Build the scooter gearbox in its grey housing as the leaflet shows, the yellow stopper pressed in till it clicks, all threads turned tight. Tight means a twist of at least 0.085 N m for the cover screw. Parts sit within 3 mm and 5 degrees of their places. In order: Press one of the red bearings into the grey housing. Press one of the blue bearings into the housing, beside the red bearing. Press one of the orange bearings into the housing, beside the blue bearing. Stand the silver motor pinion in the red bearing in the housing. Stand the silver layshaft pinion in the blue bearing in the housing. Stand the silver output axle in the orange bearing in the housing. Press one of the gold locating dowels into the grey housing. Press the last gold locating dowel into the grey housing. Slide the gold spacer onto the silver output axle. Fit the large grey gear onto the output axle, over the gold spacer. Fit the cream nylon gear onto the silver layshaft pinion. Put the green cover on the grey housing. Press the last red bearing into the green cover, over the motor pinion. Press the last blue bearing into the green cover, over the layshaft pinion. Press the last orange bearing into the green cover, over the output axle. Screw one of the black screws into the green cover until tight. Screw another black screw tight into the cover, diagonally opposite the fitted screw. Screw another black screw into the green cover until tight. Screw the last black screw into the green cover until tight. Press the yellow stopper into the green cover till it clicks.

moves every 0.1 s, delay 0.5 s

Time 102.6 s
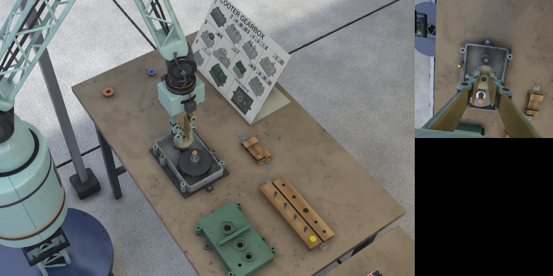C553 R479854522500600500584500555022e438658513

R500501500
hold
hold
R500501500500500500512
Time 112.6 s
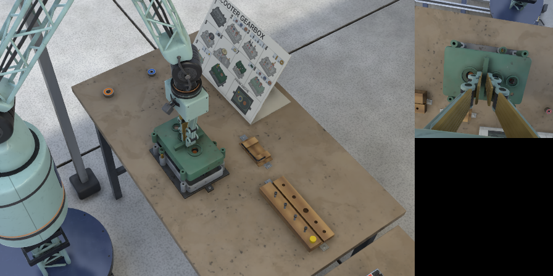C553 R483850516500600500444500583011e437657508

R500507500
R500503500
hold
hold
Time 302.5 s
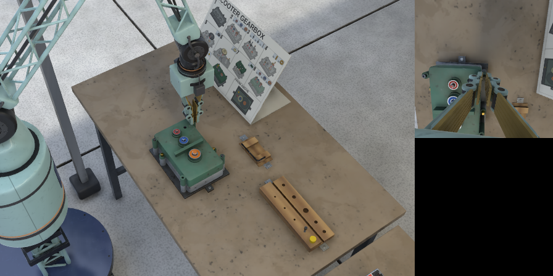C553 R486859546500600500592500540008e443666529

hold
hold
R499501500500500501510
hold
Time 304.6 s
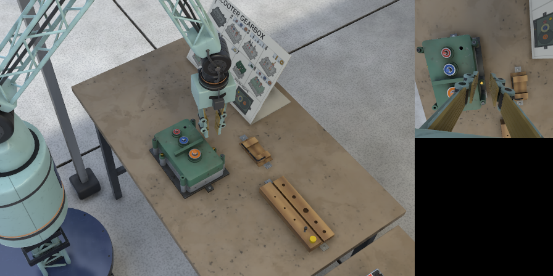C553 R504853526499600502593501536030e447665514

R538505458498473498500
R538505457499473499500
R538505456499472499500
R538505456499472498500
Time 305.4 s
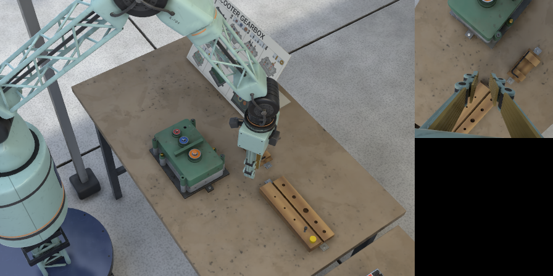C553 R536856489498600502538499593030e464678491

R538505457499472497500
R536507459499474497500
R533507463498476498500
R526508471498482498500
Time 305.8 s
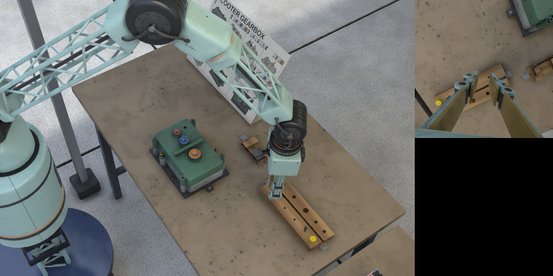C553 R552858471498600502497498600030e471688480

R517508482499488498500
R508505491499494498500
R503503497
hold
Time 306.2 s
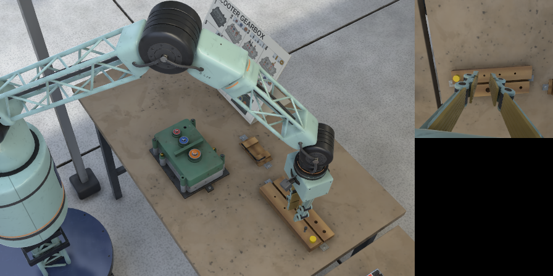C553 R568860454498600502459498591030e479700470

hold
hold
R500508501
R500515501
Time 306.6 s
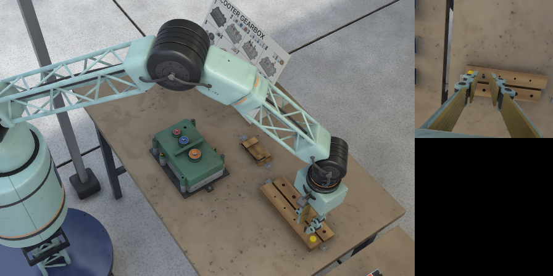C553 R574863447498600501445498583030e483708465

R500515501
R500508500
hold
R500502500
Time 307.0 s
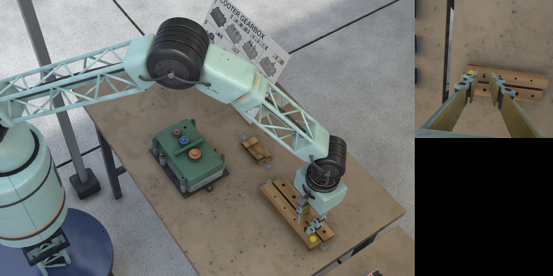C553 R574863447499600500445500583030e483707465

hold
R500500500500500500470
hold
hold
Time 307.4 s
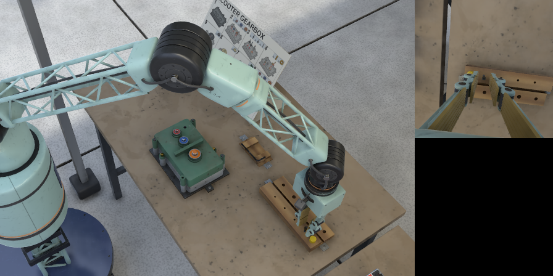C553 R574868447499600500445500584030e484710465

hold
hold
hold
hold
hold
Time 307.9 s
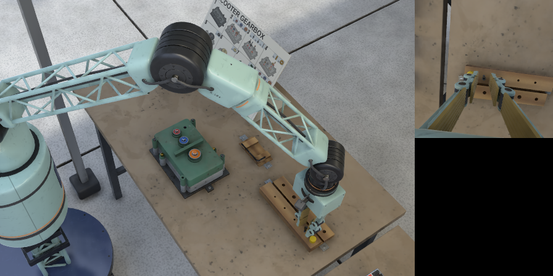C553 R574868447499600500445500584030e484710465

hold
hold
R500489500
R500475500
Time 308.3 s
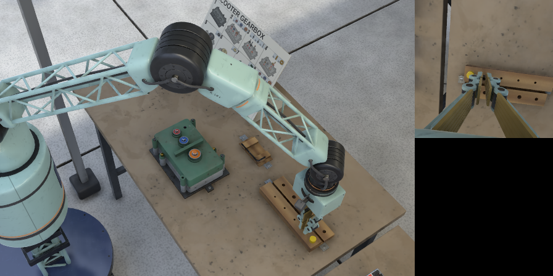C553 R574868447499600500445500584007e484710465

R499458501500499500500
R496452502500497500500
R481457508500487501500
R466468514500476501500
R455481519500469501500
R451490521500467501500
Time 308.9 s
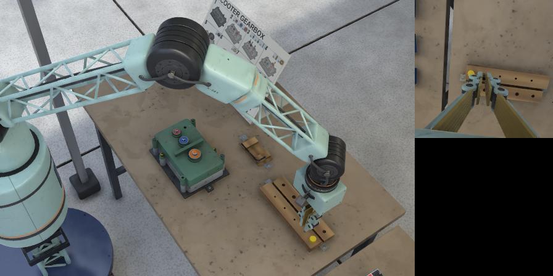C553 R574861447500600500445500583007e483707465

R450496522500466502500
R449497522500465503500
R449497522501465503500
R449497522501465503500
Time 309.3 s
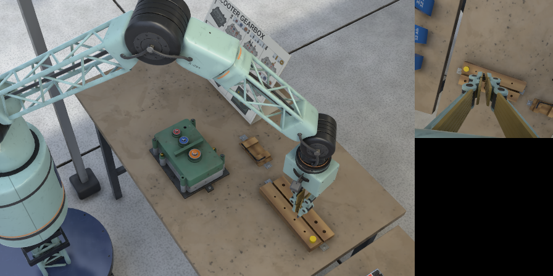C553 R564845451501600499426501567007e472692468

R449497522501465503500
R450498522500465503500
R450498522500465502500
R449497522501465502500
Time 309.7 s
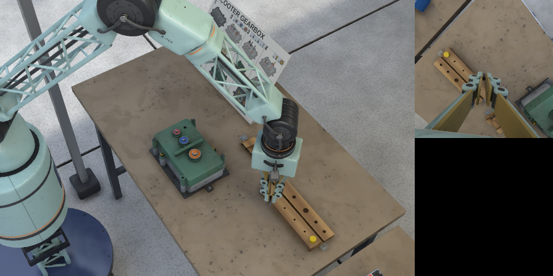C553 R546843459503600499404503529007e460676474

R449497521501465503500
R450497521501465503500
R450498522501465503500
R450498522501465502500
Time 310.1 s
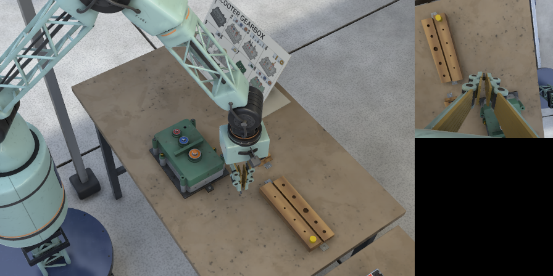C553 R524842468502600499403502478007e449665479

R454499520501468502500
R461500517501473502500
R473503511501481503500
R485505507501489503500
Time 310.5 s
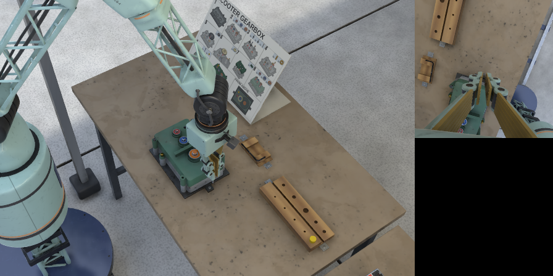C553 R502840477502600500427501432007e437656484

R494504503500495502500
hold
hold
hold
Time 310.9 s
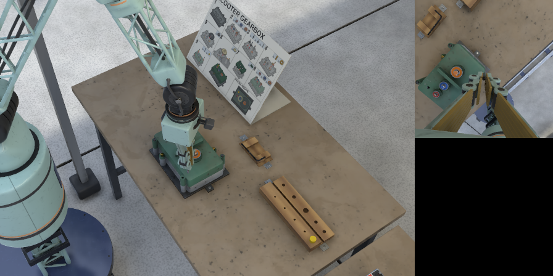C553 R481840486502600500469501405007e428650488

R500508500
R500516499
R501519499
R500515500
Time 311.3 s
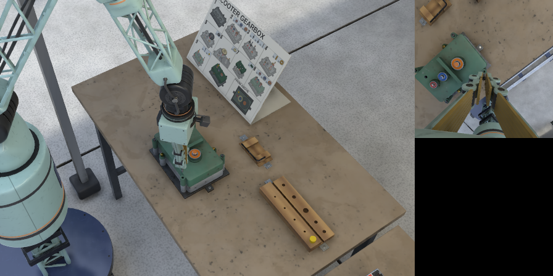C553 R479841488500600500476500403007e428650489

R500512500
R500509500
R500505500
hold
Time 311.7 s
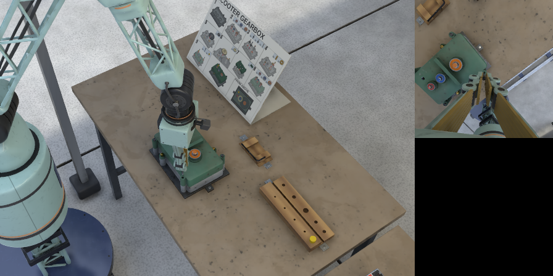C553 R479845487500600500476500403007e431652489

hold
hold
R500507500
R500514500
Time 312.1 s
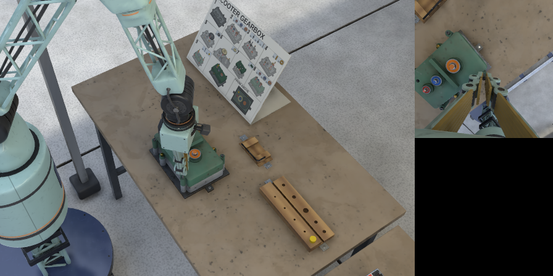C553 R479850487500600500476500403007e436655489

R501517500
R500515500
R500512500
R500508500500503500500
R499503501501517500500
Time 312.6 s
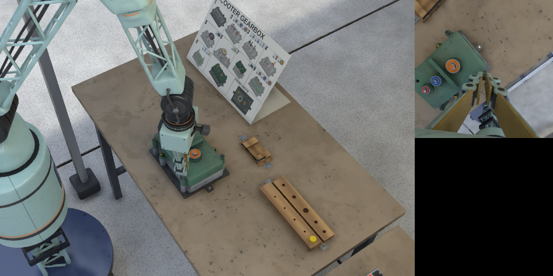C553 R479851487500600500476500403007e438656489

R500503500501532501500
R500503500500539500500
R500503501499541500500
R500503501500541500500
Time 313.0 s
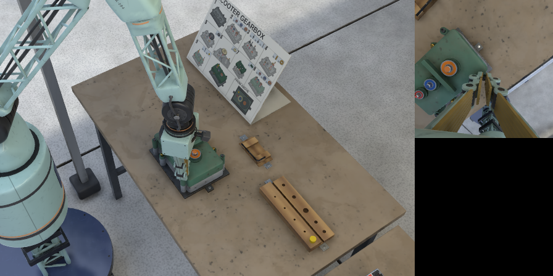C553 R479857487500600500476500403007e444661489

R500503501501541500500
R500503501501541500500
R500503501500541500500
R500503501500540500500
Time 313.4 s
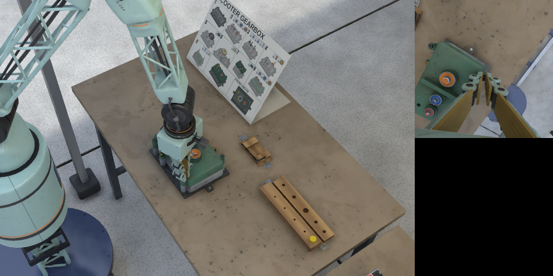C553 R479858487500600500441500419008e444661488

R500503501500539500500
R500503501500539500500
R501503501501539500500
R501503501501540500500
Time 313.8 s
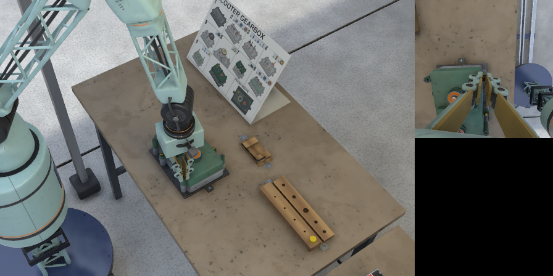C553 R479858487501600500405501467007e444661488

R501503501500540500500
R501503501499539500500
R501503501500539499500
R501503501501540499500
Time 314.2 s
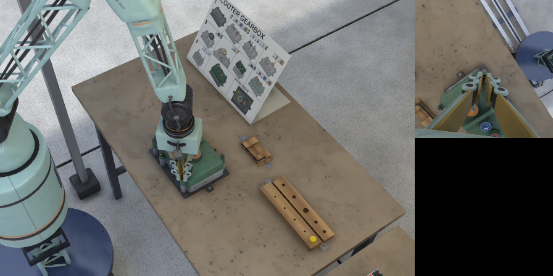C553 R479858487501600499403501524007e444661489

R501503501501541499500
R501503500500541500500
R501503500500541500500
R501503500500541500500
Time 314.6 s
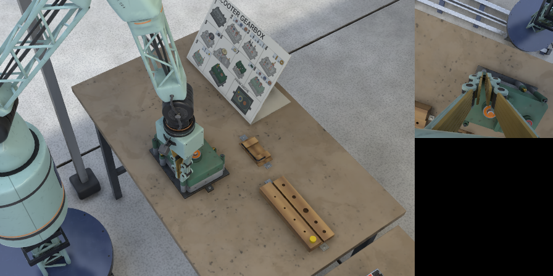C553 R479858487500600498432501574007e444661490

R501504500500541499500
R501504500500541499500
R501504500500541500500
R501504500500542500500
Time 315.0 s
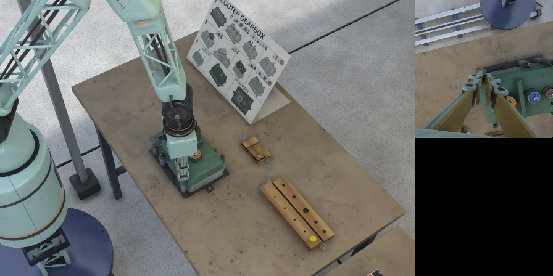C553 R479858487500600499485501599007e444661489

R501504500500542500500
R501504500499542499500
R501504500500543499500
R500504500501543499500
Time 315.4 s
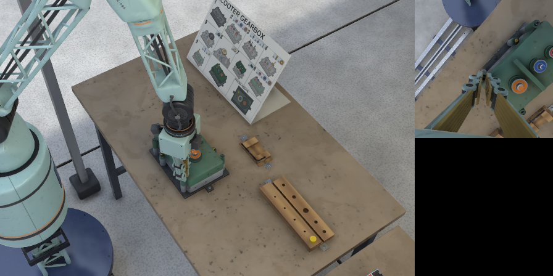C553 R479858487500600499537501593007e444661489

R500504499500543500500
R500504499499543501500
R500504500499542500500
R500504500501543500500
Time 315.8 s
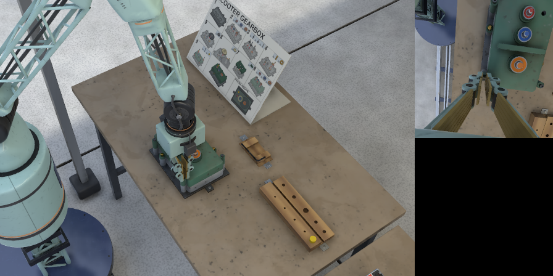C553 R479858488499600499588501548007e444661490

R500504500500544500500
R500504499500544500500
R500504500499543500500
R500504500500542500500
